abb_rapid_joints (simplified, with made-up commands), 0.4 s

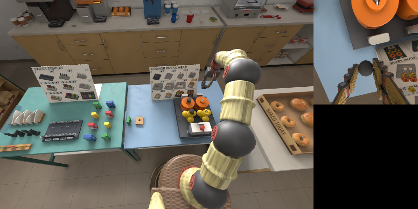R joints 14 39 22 61 1 56 -10, 748 -179 153, 2 1 -100, 8 100 1, 34. Torso joints 249. Base. Camera 50 193 926, 53 3 -85, 6 -100 0
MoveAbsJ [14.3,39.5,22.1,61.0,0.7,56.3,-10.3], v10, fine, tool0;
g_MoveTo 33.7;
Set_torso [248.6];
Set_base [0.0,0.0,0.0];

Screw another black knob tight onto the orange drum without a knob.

MoveAbsJ [14.2,32.0,24.8,68.3,0.6,54.3,-52.8], v150, fine, tool0;
g_MoveTo 24.7;
Set_base [0.1,0.1,0.0];
